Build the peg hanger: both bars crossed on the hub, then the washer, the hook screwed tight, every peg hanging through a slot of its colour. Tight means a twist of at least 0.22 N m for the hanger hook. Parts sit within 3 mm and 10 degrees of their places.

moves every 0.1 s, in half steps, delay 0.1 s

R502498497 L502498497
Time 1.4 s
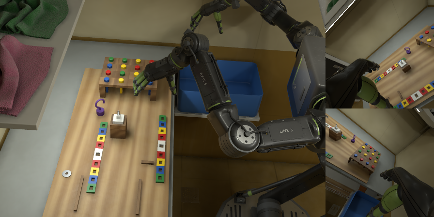C543 R560721615501600500400501508096t515488623i521606624m504606625r487607622l472604602e635717648 L508712500501600501600500491096t515512623i521394624m504394625r487393622l472396602e566698438

Lm500502500
Li498500500m500519499r500511501l500502501
Li496500500m500544485r500542494l502524507
R503496499 Li495500500m501556462r502564467l506554496
Lm502542456r503552448l507562468
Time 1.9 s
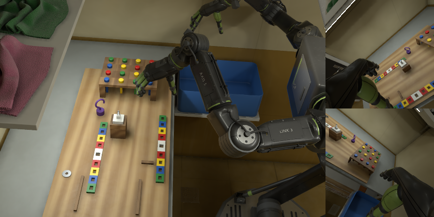C543 R560721615501600500400501508096t515488623i521606624m504606625r487607622l472604602e635717648 L508712500501600501600499491081t515512623i517394624m504438610r488436614l474422609e566698438

Li498500500m502519468r502524453l504539454
R502498497 Ll502512462
Lm501501494
Lm500500495r500500498
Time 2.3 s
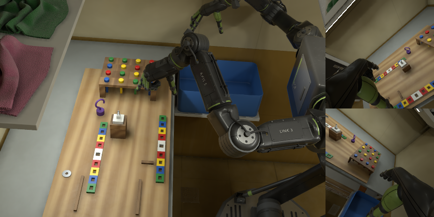C543 R560721615501600500400501508096t515488623i521606624m504606625r487607622l472604602e635717648 L508712500501600501600499491071t515512623i516395624m506457578r490460568l479461562e566698438

Rm500498500 Lr500500498l500500498
Ri498500500m500481499r500489501l500498501
Ri496500500m500456485r500458494l502476507
Ri495500500m502444462r502436467l506446496
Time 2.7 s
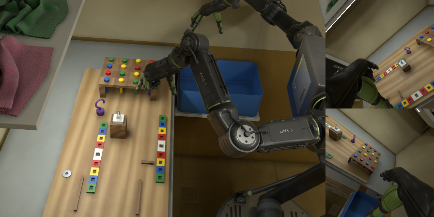C543 R560721615501600500400501508096t515488623i520606624m504595625r487600622l472603603e635717648 L508712500501600501600499491072t515512623i516395624m506456574r490460566l478461560e566698438

Rm502458456r503448447l507438468
Ri498500500m502481468r502475456l504461454
Rl502488462
Rm500499493
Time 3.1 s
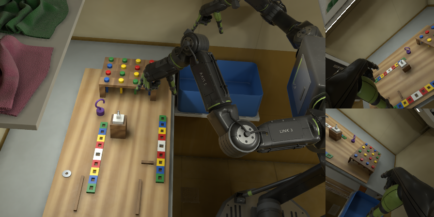C543 R560721615501600500400501508071t515488623i516605624m506544579r490539571l478538565e635717648 L508712500501600501600499491072t515512623i516395624m506456574r490460566l478461560e566698438

Rm500500495r500501495l501501494
Rr500500498 B503500501
Rr500500498l500500499 B511499502
Rr500500498 B522498504
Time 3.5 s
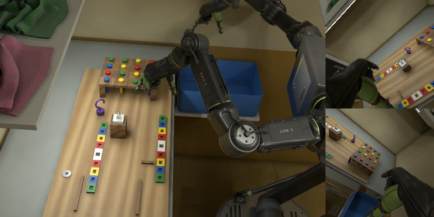C543 R559721615500600500400500508072t515488623i516605624m506544574r490539568l479539560e634717648 L508711500500600501600500491072t515512623i516395624m506456574r490460566l478461560e566698438

Rr500500498 B532498506
Rr500501499 B541498508
Rr500501499 B547497509
B550497510
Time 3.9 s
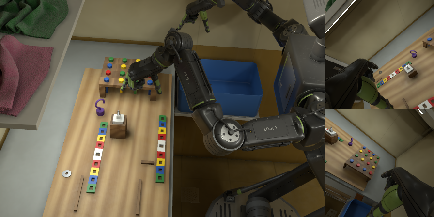C543 R542721615501600500400501506072t515488623i516605624m506544574r490540567l479539560e619717650 L493712499500600501600500493072t515512623i516395624m506456574r490460566l478461560e554698439

B551497510
B550497510
B546497509
B540497508
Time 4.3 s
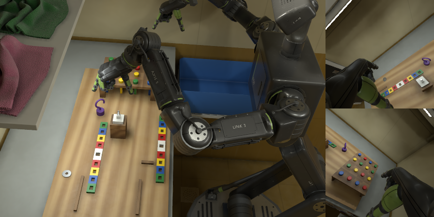C543 R517722615501600500400501503072t515488623i516605624m506544574r490540566l479539560e593717652 L471712498501600501600499496072t515512623i516395624m506456574r490460566l478461560e535698439

B531498506
B521499504
B511499502
hold
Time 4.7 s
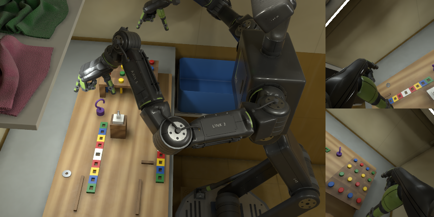C543 R502721614501600500400501501072t515488623i516605624m506544574r490540566l479539560e576716653 L459712496501600501600499498072t515512623i516395624m506456574r490460566l478461560e521698438

L507496500
hold
hold
hold
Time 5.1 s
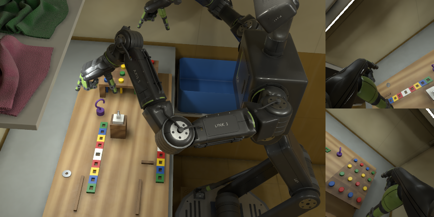C543 R504721615500600500400500501072t515488623i516605624m506544574r490540566l479539560e576717653 L461711497500600501600500497072t515512623i516395624m506456574r490460566l478461560e522698439

hold
hold
hold
hold
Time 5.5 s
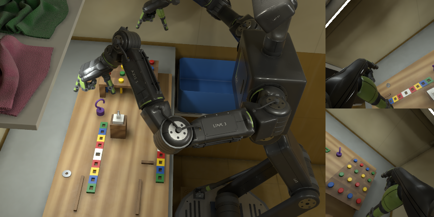C543 R503721614501600500400501501072t515488623i516605624m506544574r490540566l479539560e576717653 L459712497501600501600499497072t515512623i516395624m506456574r490460566l478461560e521698439

Rt500501500i500499500 L504500498t500499500i500501500
Rt500512501i499489501 L502512497t500488501i500511501
L500526496
Rt500515501i500485501 L501542494t500487499i500515495
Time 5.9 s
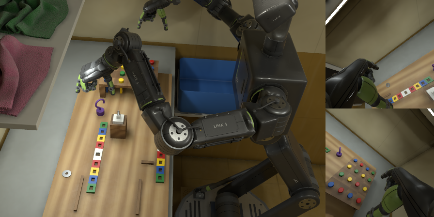C543 R503721615501600500400501501062t515494624i515599625m506544574r490540566l479539560e576717653 L460714497501600501600499497062t515506624i516401625m506456574r490460566l478461560e521699438

Rt500513500i500486500 L504558493t500489494i500514488
Rt500513500i500487500 L507574492t500487486i500515483
Rt500513500i500488500 L506582490501500503500t501488484i501511487
Rt500512500i500489500 L505586491t501490488i500503494
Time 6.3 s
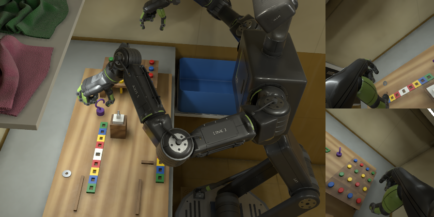C543 R503721614501600500400501501037t515510624i515582625m506544574r490540566l479539560e575717653 L460728495501600501600500497035t515489615i516421611m506456574r490460566l478461560e523707435

Rt500502500i500496500 L503586490i500502499
Rt500512498i501487498m500500498r500500498l500500498 L504588493i500501500e513538485
Rt500502500i500497500m501500500r501500500l501500500 L502588492499500502500i501505499l501500499
Rt500503500m500500501r500500501 L502588492i500501500l501500500
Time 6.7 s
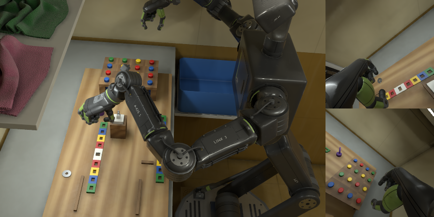C543 R503721614501600500400501501019t515523624i516569624m506543573r490540565l479539559e575717653 L461750494499600500600501497026t516482607i516425607m506456574r490460566l478461560e527719430

Rt500505499i500494499m500500501r500500501 L501586494
Rt500500501i500501500 L501586494
Rt500499500 L500584493501498503500
Rt500497501 L500576493
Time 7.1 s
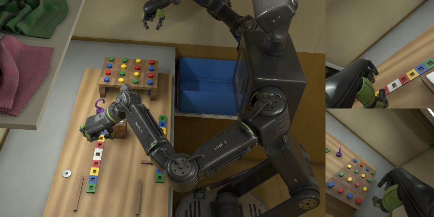C543 R503721614501600500400501501017t515524624i516569625m506543574r490540566l479539559e575717653 L461767493499600500600501498025t516481606i516425608m506456574r490460566l479461560e529726429

L501566494
L502550497e508516502
L503532499
L501514498
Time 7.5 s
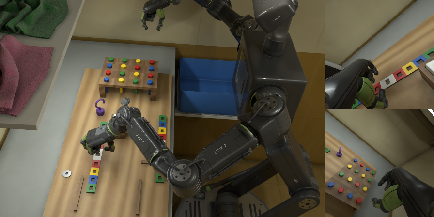C543 R503721614501600500400501501021t515521625i515572625m506543574r490540566l479539559e576717653 L461781492498600500600502498025t516481606i516425608m506456574r490460566l479461560e532733430

hold
hold
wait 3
R503496495 L504496498
R505494496 L505494496
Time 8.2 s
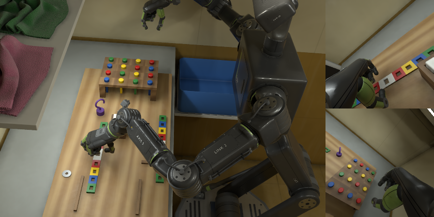C543 R503721614501600500400501501021t515521625i515572625m506543574r490540566l479539559e575717653 L461782492498600500600502498025t516481606i516425608m506456574r490460566l479461560e533733430

L502496497
hold
hold
hold
L502502497
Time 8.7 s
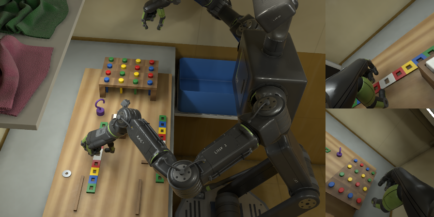C543 R503721614501600500400501501021t515521625i515572625m506543574r490540566l479539559e575717653 L461781492498600500600502498025t516481606i516425608m506456574r490460566l479461560e533733429

R502498497 L502506497
L500510496
L499510497500502500500
L501510498
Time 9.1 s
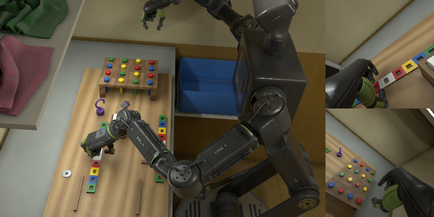C543 R503721614501600500400501501021t515521625i515572625m506543574r490540566l479539559e575717653 L460783492498600500600502498025t516481606i516425608m506456574r490460566l479461560e533734430

L501510498
L500510496
L500510496
L500508496
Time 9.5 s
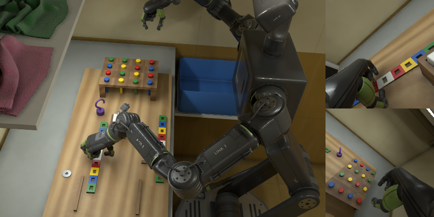C543 R503721614501600500400501501021t515521625i515572625m506543574r490540566l479539559e575717653 L460786491498600500600502497025t516481606i516425608m506456574r490460566l479461560e533735430

L501508498
L501508498
L501510498
L501508498
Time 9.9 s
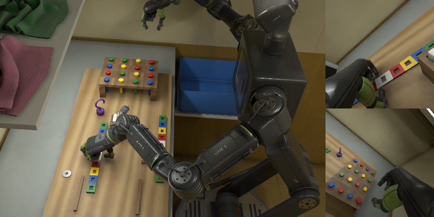C543 R503721614501600500400501501021t515521625i515572625m506543574r490540566l479539559e575717653 L460788491498600500600502497025t516481606i516425608m506456574r490460566l479461560e534736430

L503508499
L503508499
hold
L501498498
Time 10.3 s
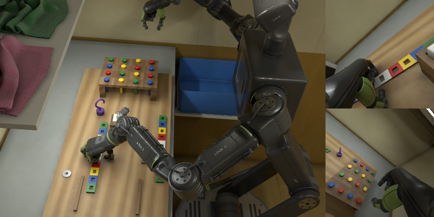C543 R504721614501600500400501501021t515521625i515572625m506543574r490540566l479539559e575717653 L460790491498600500600502497025t516481606i516425608m506456574r490460566l479461560e534737430

hold
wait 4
L502500497t501496500i501505500
L502504497
Lt500496500i500505500
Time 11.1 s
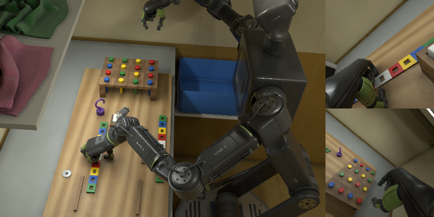C543 R503721614501600500400501501021t515521625i515572625m506543574r490540566l479539559e575717653 L460790491498600500600502497022t517480606i517429608m506456574r490460566l479461560e534737430

Li500505500
Li500505500
Lt500498500
Lt501496500i501505500
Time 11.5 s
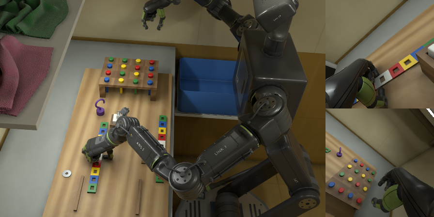C543 R503721614501600500400501501021t515521625i515572625m506543574r490540566l479539559e575717653 L460790491498600500600502497018t516478606i517433607m506457574r490460566l479461560e534737430

Li501505500
Lt501496501
Lt500497500i500502499l500500499
Lt500494498i500506497m500500497r500500497l500500497
L503504499t501491496i502509495
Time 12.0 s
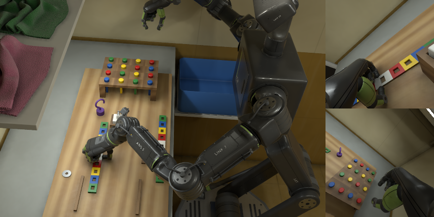C543 R504721614501600500400501501021t515521625i515572625m506543574r490540566l479539559e575717653 L460790491498600500600502497013t517474606i517435608m506457574r490460565l479461559e534737430

Lt501492497i502510495m500500497r500500497l501500497
Lm500500497r500500497l501499497
Lm500500497
L501500498m500500497r500500497l500499498
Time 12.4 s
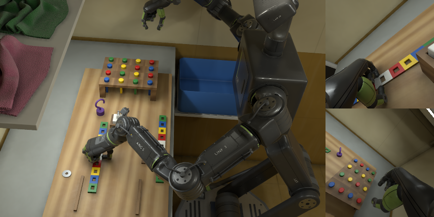C543 R503721614501600500400501501021t515521625i515572625m506543574r490540566l479539559e575717653 L460790491498600500600502497013t517473606i518435608m506456569r490460561l479460555e534737430

L503488499
L502472501m500500497r500499497l500500498
L499456502
L502448501m500500497r500499498l500499498
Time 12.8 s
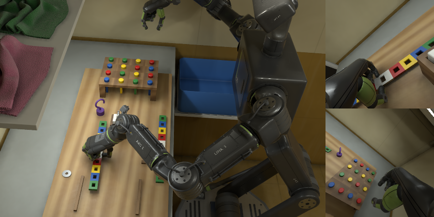C543 R503721614501600500400501501021t515521625i515572625m506543574r490540566l479539559e575717653 L460785492498600500600502497013t518474607i518435608m506456566r490459558l479460553e533735430

L502444501
L502446501t499492496m500499498r500499499
L499446502
L500448500
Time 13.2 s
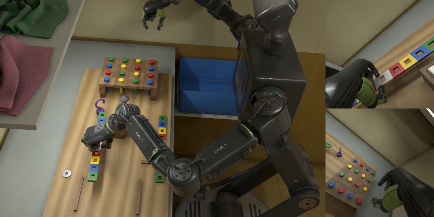C543 R503721614501600500400501501021t515521625i515572625m506543574r490540566l479539559e575717653 L460775492498600500600502497013t518473607i518435608m506456564r490459557l478459552e532732430

L502446501m500499499r500499499l500499499e488472500
L503448502
L501446503
L503444506
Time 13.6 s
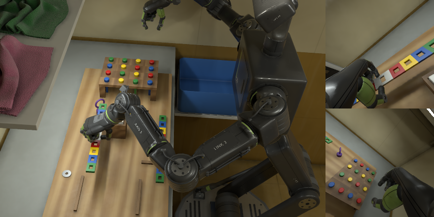C543 R503721614501600500400501501021t515521625i515572625m506543574r490540566l479539559e575717653 L459764493498600500600502497013t517473607i518435608m506455563r490458556l478458551e530727430

L511446520
L522450538
L537468565504500500500
L550492582
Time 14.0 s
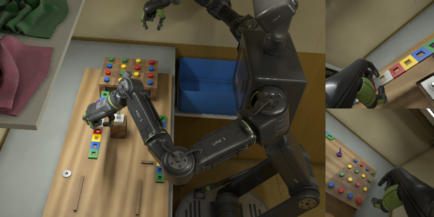C543 R503721614501600500400501501021t515521625i515572625m506543574r490540566l479539559e575717653 L464753502498600502600502497013t517473607i518435608m506455563r490458556l478458551e526723435

L555512585504500500500e483512550
L552518578504498500500e487512543
L540516555504498500500
L529514533503500499500
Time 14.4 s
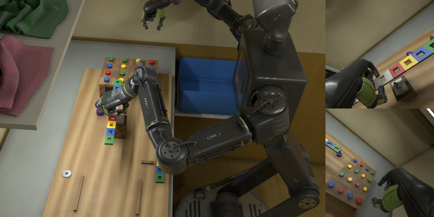C543 R503721614501600500400501501021t515521625i515572625m506543574r490540566l479539559e575717653 L473756518498600504600502498013t517473607i518435608m506455563r490458556l478458551e523724443

L515506513
hold
hold
L502498497
